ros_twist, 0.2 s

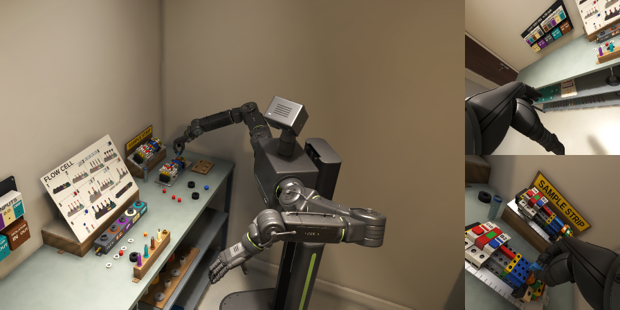R 394 -648 112, 0 0 -100, 84 -54 0, 3, tips 13 32 104, 20 48 105, 5 48 105, -9 36 47, -18 35 43. L 362 465 351, 0 0 -100, -100 0 0, 81, tips 13 10 103, 18 -89 104, 3 -90 105, -11 -90 102, -24 -88 86. Base. Camera 589 1232 1193, -22 -84 -49, -97 21 8

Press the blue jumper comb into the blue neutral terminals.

right_twist: {linear: {x: 0.027, y: 0.013, z: -0.047}, angular: {x: 0.00, y: 0.00, z: 0.00}}
right_gripper: {position: 0.000}
right_thumb: {thumb_x: 0.000, thumb_y: 0.000, thumb_z: 0.000}
right_index: {index_x: 0.000, index_y: 0.000, index_z: 0.000}
right_middle: {middle_x: 0.000, middle_y: 0.000, middle_z: 0.000}
right_ring: {ring_x: 0.000, ring_y: 0.000, ring_z: 0.000}
right_little: {little_x: 0.000, little_y: 0.000, little_z: 0.000}
left_twist: {linear: {x: 0.000, y: 0.000, z: 0.000}, angular: {x: 0.00, y: 0.00, z: 0.00}}
left_gripper: {position: 0.081}
left_thumb: {thumb_x: 0.000, thumb_y: 0.000, thumb_z: 0.000}
left_index: {index_x: 0.000, index_y: 0.000, index_z: 0.000}
left_middle: {middle_x: 0.000, middle_y: 0.000, middle_z: 0.000}
left_ring: {ring_x: 0.000, ring_y: 0.000, ring_z: 0.000}
left_little: {little_x: 0.000, little_y: 0.000, little_z: 0.000}
cmd_vel: {linear: {x: 0.000, y: 0.000}, angular: {z: 0.00}}
